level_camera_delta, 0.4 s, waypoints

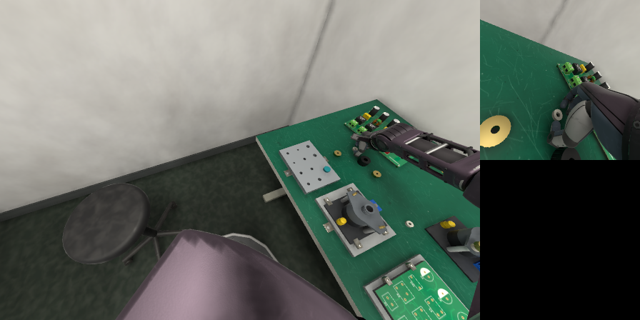R 448 504 371, 0 100 0, 48 0 88, 16, tips 14 19 90, 14 59 92, 5 36 63, -8 34 55, -18 33 50. Base. Camera 1254, 0 84 54, 100 0 0

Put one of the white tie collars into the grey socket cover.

R500501500500500500495t501505500i500495500m500500500r500501500l500500500 B500500500
